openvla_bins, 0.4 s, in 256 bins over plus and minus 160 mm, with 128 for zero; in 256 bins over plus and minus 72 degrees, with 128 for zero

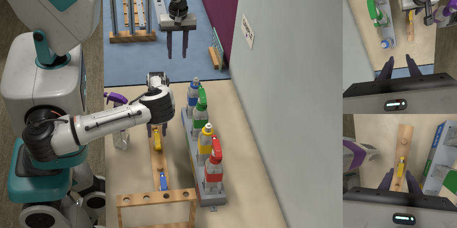R -56 74 1587, -2 73 68, 99 -7 11, 44. L 22 -230 1578, -2 73 69, -99 8 -10, 44. Base. Camera 1241, 2 -73 -68

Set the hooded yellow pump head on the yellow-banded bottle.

129 147 147 128 128 128 88 128 128 128 128 128 128 87 128 128 128
